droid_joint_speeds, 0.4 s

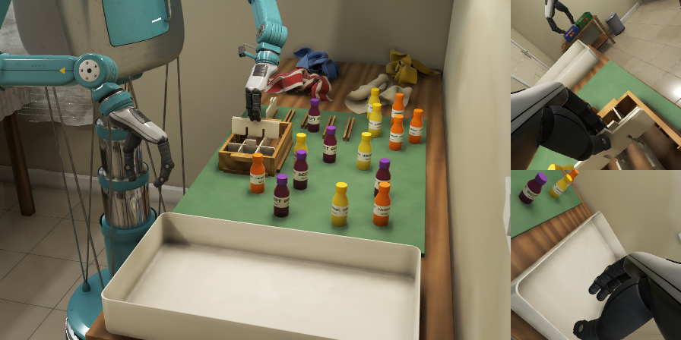R joints 14 47 -29 105 26 -58 11, 463 -327 1001, 9 -24 -97, 94 35 0, 42, tips 15 18 124, 21 75 126, 4 75 126. L joints 25 52 -59 103 70 -38 -36, 349 178 939, 2 -4 -100, -37 93 -5, 0, tips 15 -38 124, 22 -53 125, 4 -53 126. Torso joints 509. Base. Camera 1270 -1045 1560, -53 71 -46, 80 60 0

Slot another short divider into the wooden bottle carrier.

[0.00, 0.00, 0.00, 0.00, 0.00, 0.00, 0.00, 0.56, 0.000, 0.000, 0.000, 0.000, 0.000, 0.000, 0.000, 0.000, 0.000, -0.01, -0.01, 0.00, -0.01, -0.06, 0.02, 0.03, 1.00, 0.000, 0.000, 0.000, 0.000, 0.000, 0.000, 0.000, 0.000, 0.000, 0.000, 0.000, 0.000, 0.000]
